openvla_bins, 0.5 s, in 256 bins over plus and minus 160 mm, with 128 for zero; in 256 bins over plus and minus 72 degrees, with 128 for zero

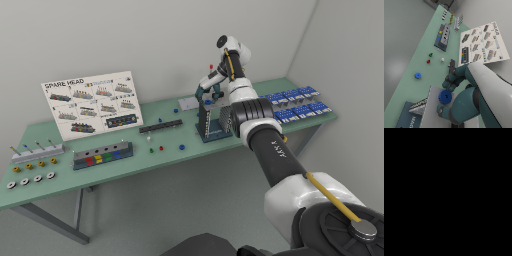R 70 -118 772, 0 70 71, -99 7 -8, 33, tips 16 23 125, 24 71 125, 6 71 125, -10 40 66, -22 39 59. Base. Head -28 45. Camera 713, 0 -70 -71

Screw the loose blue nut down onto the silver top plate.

128 128 128 128 129 129 59 127 131 127 127 122 128 128 121 128 128 128 128 128 128 128 128 128 128 128 128
